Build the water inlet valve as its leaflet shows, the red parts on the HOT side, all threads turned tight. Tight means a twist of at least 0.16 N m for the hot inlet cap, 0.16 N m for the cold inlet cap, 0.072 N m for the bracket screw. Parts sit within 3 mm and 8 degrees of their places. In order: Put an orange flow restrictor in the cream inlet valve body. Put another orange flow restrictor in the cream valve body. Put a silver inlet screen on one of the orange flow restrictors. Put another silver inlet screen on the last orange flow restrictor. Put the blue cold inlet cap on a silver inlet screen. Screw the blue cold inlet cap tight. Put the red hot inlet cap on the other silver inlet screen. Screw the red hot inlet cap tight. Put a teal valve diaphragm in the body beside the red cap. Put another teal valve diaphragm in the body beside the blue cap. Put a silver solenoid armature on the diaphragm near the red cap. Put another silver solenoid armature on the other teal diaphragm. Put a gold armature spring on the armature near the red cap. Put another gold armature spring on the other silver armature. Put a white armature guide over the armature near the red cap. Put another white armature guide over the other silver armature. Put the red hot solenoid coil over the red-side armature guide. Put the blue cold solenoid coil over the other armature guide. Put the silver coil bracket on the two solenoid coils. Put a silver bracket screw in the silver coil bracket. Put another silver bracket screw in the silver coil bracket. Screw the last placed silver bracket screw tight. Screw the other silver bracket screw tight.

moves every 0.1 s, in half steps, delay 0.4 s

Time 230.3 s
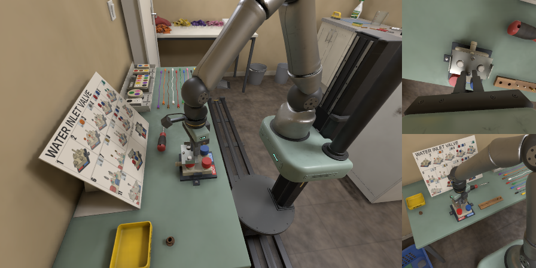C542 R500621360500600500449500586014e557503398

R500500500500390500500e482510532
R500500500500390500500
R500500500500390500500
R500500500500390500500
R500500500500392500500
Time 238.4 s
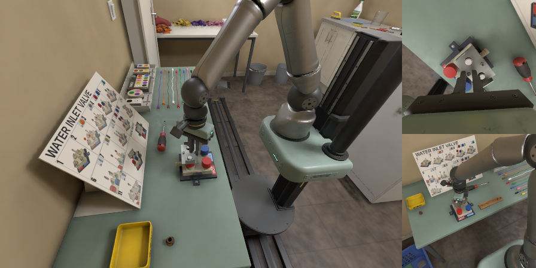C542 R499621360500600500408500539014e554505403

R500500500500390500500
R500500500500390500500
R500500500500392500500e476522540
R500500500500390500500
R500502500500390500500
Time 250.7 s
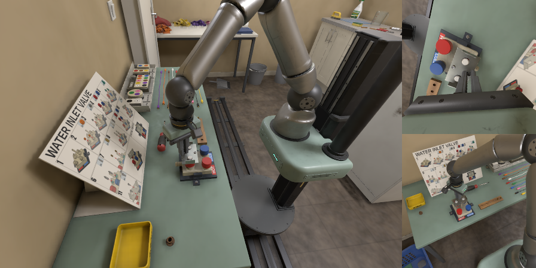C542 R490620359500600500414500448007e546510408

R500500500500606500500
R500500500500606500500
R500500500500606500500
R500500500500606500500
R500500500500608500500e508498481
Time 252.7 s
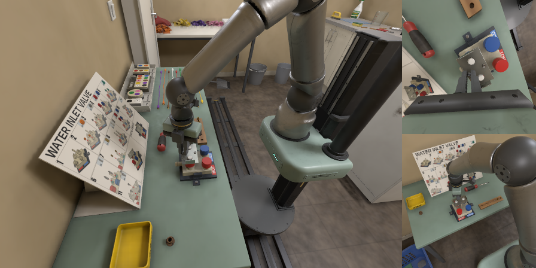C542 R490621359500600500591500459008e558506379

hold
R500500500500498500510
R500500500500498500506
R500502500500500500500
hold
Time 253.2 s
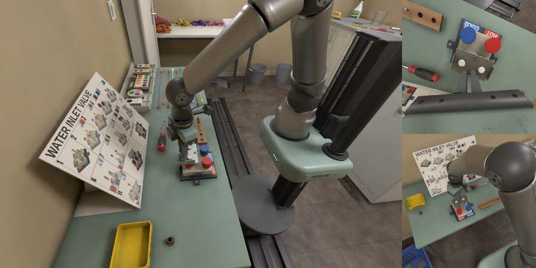C542 R490621359500600500553500415008e560507375

R500500500500492500500
R500498500500452500500
R500500500500412500500
R500500500500394500500e488496533
R500500500500390500500
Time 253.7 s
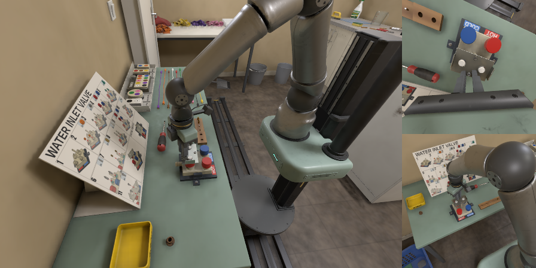C542 R490621359500600500553500415014e560507375

R500500503500390500500
R500500500500390500500
R500500500500390500500
R500500500500390500500
R500500500500390500500
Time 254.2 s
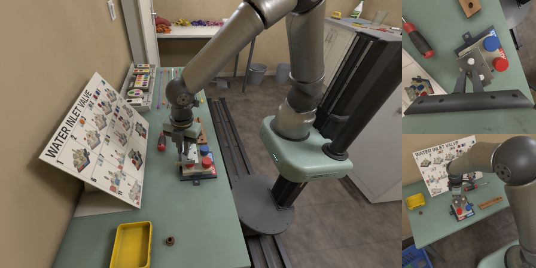C542 R490621359500600500597500477014e557506381

R500500500499390498500
R500500500499390498500
R500500500500390500500
R500500500500390500500
R500500500500390500500
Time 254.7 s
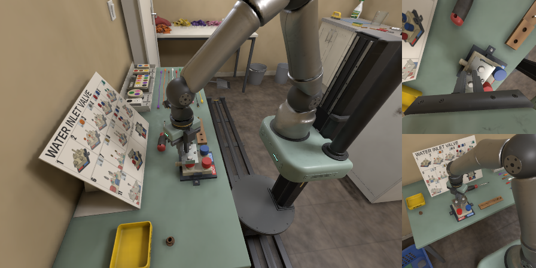C542 R490621359500600500568500574014e555506388

R500500500500392500500
R500500500500390500500
R500500500500390500500
R500500500500390500500e485508533
R500500500500390500500
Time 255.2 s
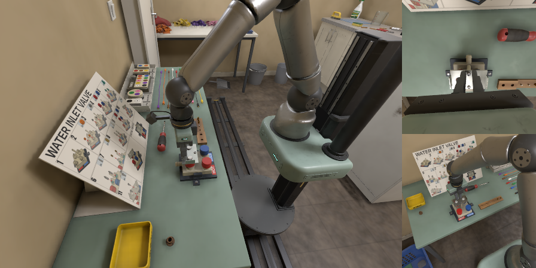C542 R489621359500600500469500595014e552507394

R498502501500392500500
R500500500500392500500
R500500500500390500500
R500500500500390500500
R500500500500390500500
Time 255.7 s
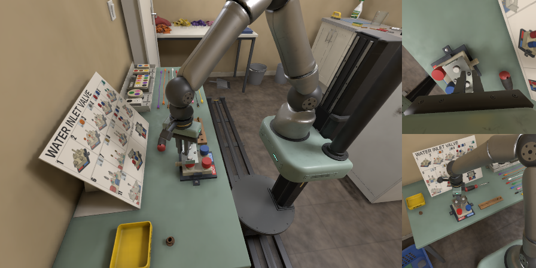C542 R490620359500600500405500530014e548508402

R502500499500390500500
R500500500500390500500e479520540
R500502500500390500500
R500502500500390500500
R500500500500392500500
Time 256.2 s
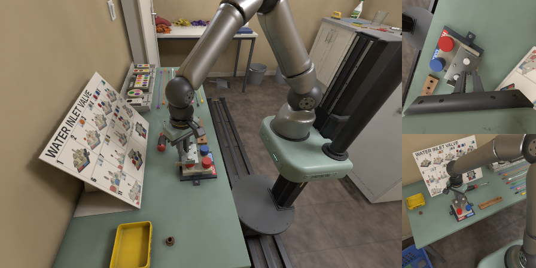C542 R490620359500600500426500432014e544512411

R500500500500400500500
R500500500499436498500
hold
R500500500500498500500
hold
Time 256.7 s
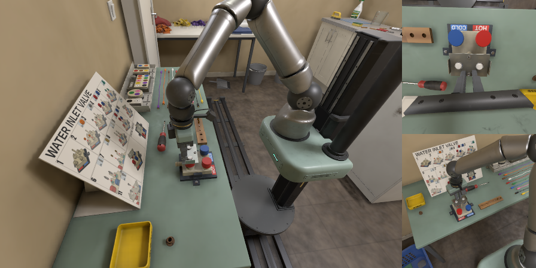C542 R490621359500600501533501406014e539518421

hold
hold
R500500500500500500486
hold
hold
hold
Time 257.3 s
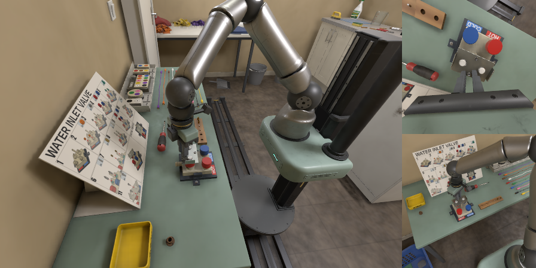C542 R490621359500600500558500418014e537520424

R500500500500526500500
R500500500500570500500
R500500500500600500500
R500500500500608500500
R500500500500610500500
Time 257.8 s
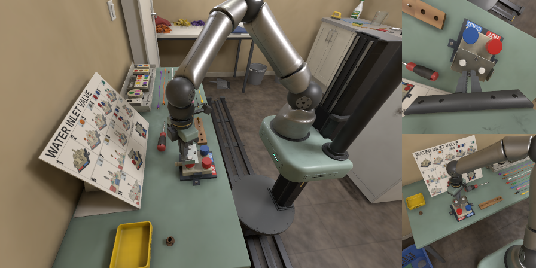C542 R490621359500600500556500417007e537520424

R500500500501610502500
R498500501501610502500
R498500501500610500500
R498500501500610500500
R500500500500610500500
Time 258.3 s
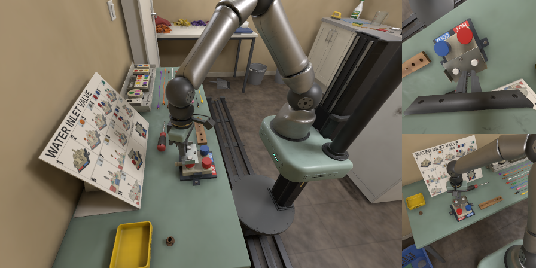C542 R490621359500600500464500407007e542514415

R500500500500610500500
R500500500502610499500
R501500502502608499500e510494477
R501500502500608500500
R501500502500610500500
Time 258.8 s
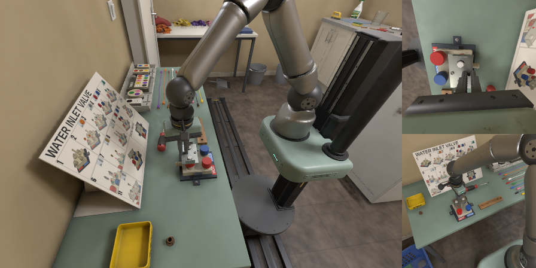C542 R490621359500600500401500486007e547509405

R501500502500610500500
R501500502500610500500
R501500502502610499500
R500500500502610499500
R500500500500610500500
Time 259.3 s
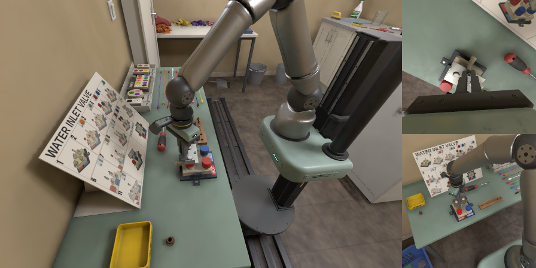C542 R490621359500600500431500572007e550507398

R500500500500610500500
R500500500500610500500
R500500500500610500500
R500500500500610500500
R500500500500608500500
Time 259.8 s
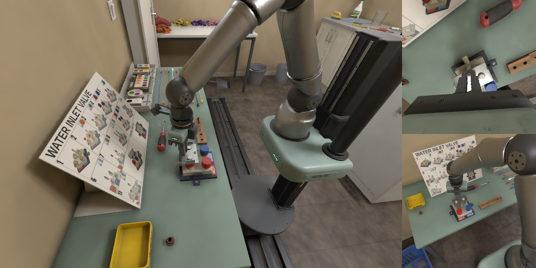C542 R490621359500600500539500592007e554506390

R500500500500608500500
R500500500500610500500
R500500500500610500500
R500500500500610500500e508502481
R500500500500610500500
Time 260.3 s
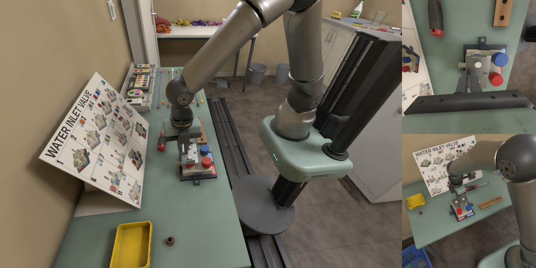C542 R490621359500600500599500512007e556506383

R500500500500584500500
R500500500500540500500
hold
hold
R500500500500498500510
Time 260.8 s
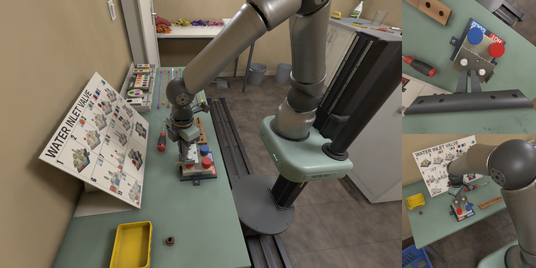C542 R490621359500600500561500421007e559507377

R500500500500498500507
hold
hold
R500500500500494500500
R500500500500454500500
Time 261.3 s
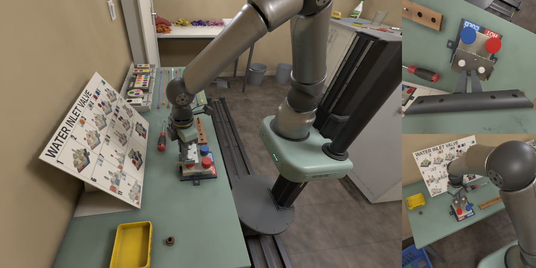C542 R490621359500600500553500415015e560507376

R500500500500412500500
R498500501500394500500
R498500501500390500500
R500500500500390500500
R500500500500390500500
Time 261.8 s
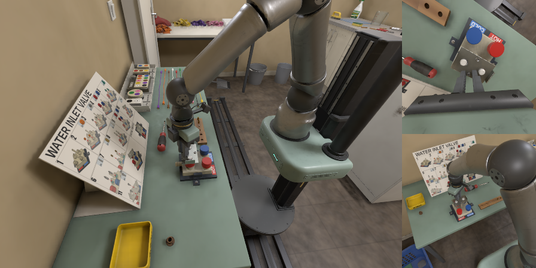C542 R490621359500600500572500431014e559507377

R500500500500390500500
R500500500500392500500
R500500500500392500500
R500500500500390500500
R500500500500390500500
